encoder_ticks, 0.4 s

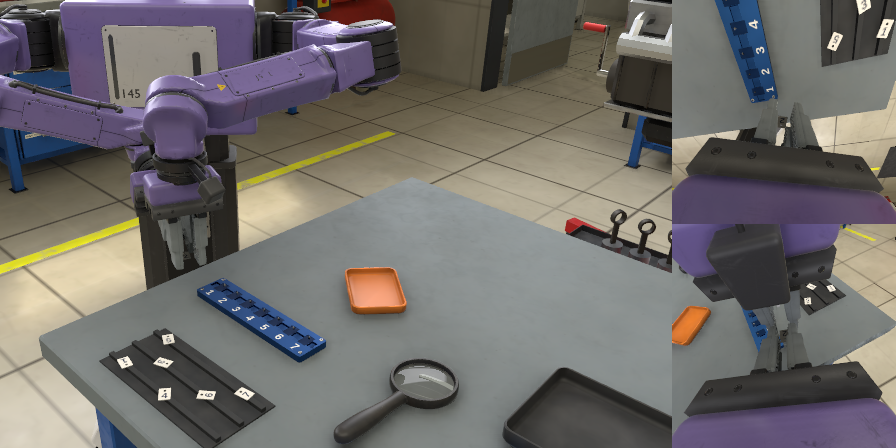R joints 95 21 71 118 -3 84 76, 507 60 79, 82 30 -49, 34 -94 0, 14. L joints 100 25 79 87 -50 -101 -69, 537 71 74, 2 1 -100, 34 -94 0, 21. Torso joints 714. Camera 1406 180 564, -89 10 -45, 10 99 3
3129,2282,2854,3396,2019,3006,2909,14,3188,2334,2946,3032,1478,898,1266,21,714

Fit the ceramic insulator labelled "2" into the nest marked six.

3130,2282,2854,3396,2019,3006,2909,11,3189,2333,2946,3030,1480,897,1265,18,714
